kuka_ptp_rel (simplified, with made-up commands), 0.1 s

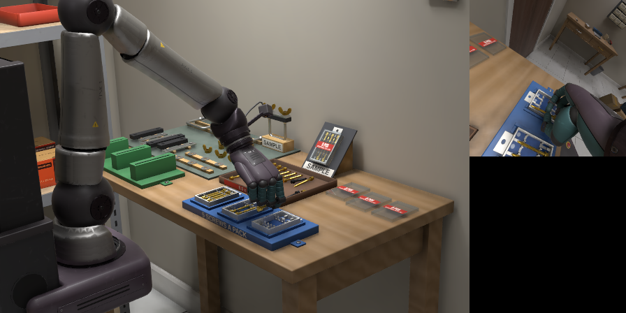R joints -8 8 -11 121 -42 52 117, 416 -117 50, 11 6 -99, -2 -100 -6, 0, tips 18 37 106, 19 53 108, 7 44 65, -10 42 57, -22 41 52. Torso joints 482. Base. Camera -537 -1192 653, 60 74 -32, 77 -64 -4

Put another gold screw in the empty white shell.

; hold
